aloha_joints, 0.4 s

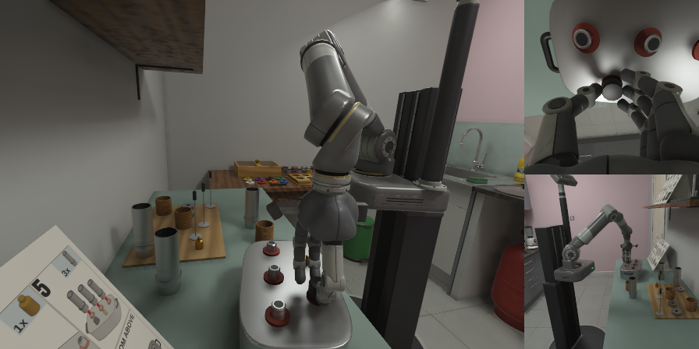R joints -27 45 49 94 -58 69 156, 341 513 130, 0 0 -100, 6 -100 0, 34, tips 0 -28 176, 30 23 178, 0 29 178, -30 23 177. Torso joints 743. Base. Camera 446 896 419, 2 -97 -24, -100 -3 4
[-0.475, 0.789, 0.854, 1.639, -1.008, 1.213, 2.725, 0.22, 0.000, -0.028, 0.176, 0.030, 0.023, 0.178, 0.000, 0.029, 0.178, -0.030, 0.023, 0.177, 0.743, 0.000, 0.000, 0.000]

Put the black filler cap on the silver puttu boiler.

[-0.480, 0.784, 0.847, 1.643, -0.999, 1.204, 2.775, 0.21, 0.000, -0.028, 0.176, 0.030, 0.022, 0.177, 0.000, 0.030, 0.179, -0.030, 0.021, 0.177, 0.743, 0.000, 0.000, 0.000]
